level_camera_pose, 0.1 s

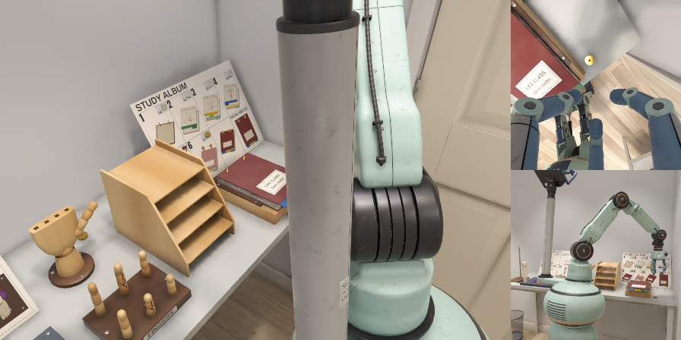R 190 539 926, 0 100 -1, 97 0 -25, 40, tips 0 -28 146, 24 14 147, -24 14 146. Base. Camera 1482, 1 59 81, 100 -1 0
R547635481500600499597500475040t500500500i500500500m500500500 B500500500

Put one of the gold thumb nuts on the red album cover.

R548635481499600500597500475040i501501500 B522504500
